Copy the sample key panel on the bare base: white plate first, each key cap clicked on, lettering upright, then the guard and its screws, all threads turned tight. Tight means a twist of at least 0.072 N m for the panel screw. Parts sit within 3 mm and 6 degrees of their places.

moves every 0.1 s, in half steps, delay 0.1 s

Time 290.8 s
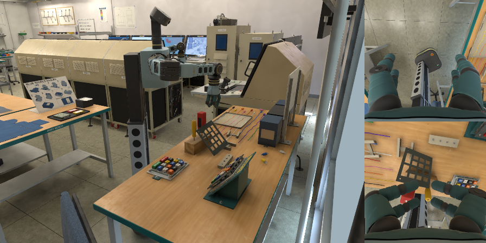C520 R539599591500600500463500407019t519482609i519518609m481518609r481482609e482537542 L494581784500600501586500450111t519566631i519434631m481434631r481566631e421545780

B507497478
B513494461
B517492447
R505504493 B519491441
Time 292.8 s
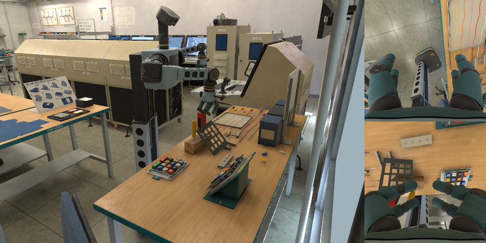C520 R530602566495600506440502420027t519478609i519521609m481521609r481479609e464537530 L535582761500600500570500429111t519566631i519434631m481434631r481566631e463545776

R541618577555500542500
R541628579555502542500
R538630576552504542500r500499500
R534626572547506539500
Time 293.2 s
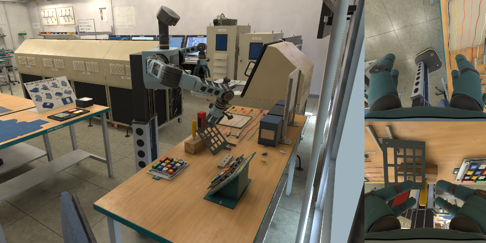C520 R536622579470588536439511422036t519474611i519526611m481526611r481475611e486545536 L535582761500600500570500429111t519566631i519434631m481434631r481566631e463545776

R526604560538506530500
R518578546526506519500
R507544526515504510500
hold
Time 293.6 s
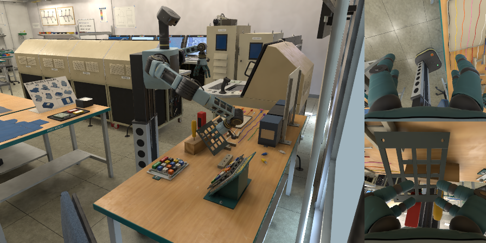C520 R542641591454568557433517427036t519474611i519526611m481526611r481474611e502563551 L535582761500600500570500429111t519566631i519434631m481434631r481566631e462545776

hold
R497500500
hold
R497502500
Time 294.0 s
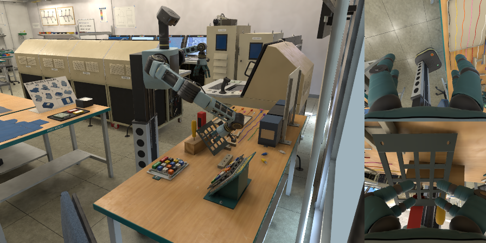C520 R542643592453565560432517428036t519474611i519526611m481526611r481474611e504565554 L535582761500600500570500429111t519566631i519434631m481434631r481566631e463545776

R493512510
R485522519499500499500
R479528525
R481526523497500500500
